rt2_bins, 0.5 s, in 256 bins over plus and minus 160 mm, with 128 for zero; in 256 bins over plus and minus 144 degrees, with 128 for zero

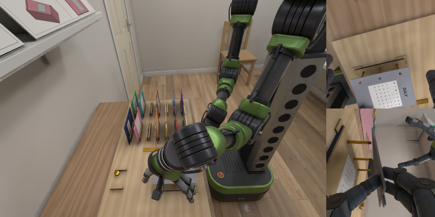R 443 406 885, 61 80 0, -11 9 99, 0, tips 0 -7 145, 12 8 146, -12 7 146. L 527 558 963, 0 -2 -100, 94 -35 0, 126, tips 0 75 145, 12 -74 147, -12 -74 147. Base. Camera 505 800 1452, 4 -79 -62, -100 0 -7

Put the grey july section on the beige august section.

0 128 129 123 126 128 128 255 128 128 128 128 128 128 128 128 128 128 128 128 128 128 128 0 128 128 128 128 128 128 128 128 128 128 128 128
